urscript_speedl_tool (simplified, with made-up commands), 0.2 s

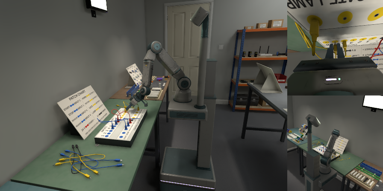R -161 564 1338, -69 70 17, -23 0 -97, 11. Base. Camera 639, -1 32 95, 100 5 0

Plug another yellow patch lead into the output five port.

speedl(in_tool([0.006, 0.005, -0.013, 0.00, 0.00, 0.00]), a=5)
rq_move(233)
set_base([0.000, 0.000, 0.00])
